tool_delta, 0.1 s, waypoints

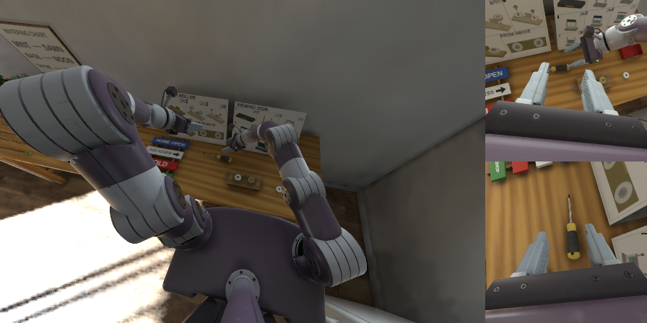R -90 742 550, -68 71 19, 27 0 96, 55. L -194 472 458, 39 74 55, 81 0 -58, 50. Base. Camera 906, 0 86 52, 100 0 0

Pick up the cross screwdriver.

R486500514500499501500 L486500515500498501500 B500500500
